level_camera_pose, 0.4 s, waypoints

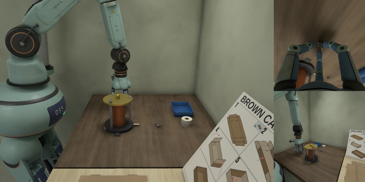R -79 445 1003, 0 100 0, 100 0 0, 24, tips 0 -20 147, 17 10 147, -17 10 147. Camera 1274, 0 35 94, 100 0 0
R480611501500600500600500500024t500500500i500500500m500500500

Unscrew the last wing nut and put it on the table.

R480607501500600500600500500024t500501500
